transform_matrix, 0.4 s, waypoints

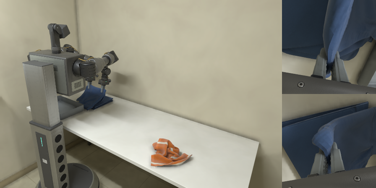R 553 -12 131, -20 9 -98, -97 12 21, 8. L 576 169 131, -22 -4 -98, -97 13 21, 10. Base. Camera -994 -1168 850, 84 40 -36, 44 -90 4
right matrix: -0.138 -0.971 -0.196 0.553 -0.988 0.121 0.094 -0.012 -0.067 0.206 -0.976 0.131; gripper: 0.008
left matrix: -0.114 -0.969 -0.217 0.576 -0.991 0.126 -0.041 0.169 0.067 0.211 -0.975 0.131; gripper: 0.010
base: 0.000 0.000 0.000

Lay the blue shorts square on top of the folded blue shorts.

right matrix: -0.104 -0.988 -0.114 0.597 -0.992 0.095 0.083 -0.027 -0.072 0.121 -0.990 0.103; gripper: 0.005
left matrix: -0.091 -0.987 -0.130 0.615 -0.993 0.099 -0.056 0.155 0.069 0.124 -0.990 0.103; gripper: 0.006
